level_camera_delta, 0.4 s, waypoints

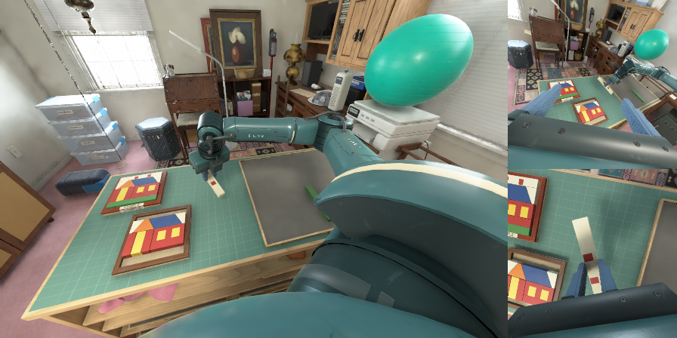R -151 379 436, -22 94 24, 77 1 64, 22. L -438 110 103, 33 33 88, 94 -8 -33, 110. Base. Head -43 39. Camera 1356, 0 63 78, 100 0 0

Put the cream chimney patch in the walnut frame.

R436510465496451483490 L500500500 B500500500
